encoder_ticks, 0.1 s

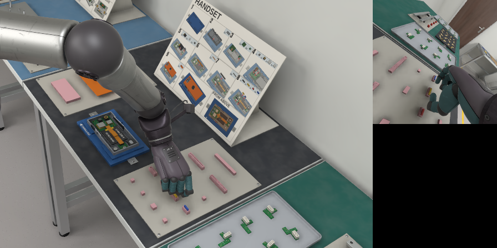R joints 54 84 40 92 63 -66 -37, 471 -281 39, 0 0 -100, -1 -100 0, 15, tips 17 25 106, 17 68 108, 6 44 74, -10 40 66, -21 39 60. Torso joints 864. Base. Camera -64 -952 979, 48 59 -64, 81 -58 7
2666,3004,2500,3090,2769,1300,1629,15,17,25,106,17,68,108,6,44,74,-10,40,66,-21,39,60,864,0,0,2048

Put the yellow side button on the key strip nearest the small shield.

2664,3009,2498,3085,2765,1302,1631,15,17,26,106,17,68,108,6,44,73,-10,40,66,-22,39,59,864,0,0,2048
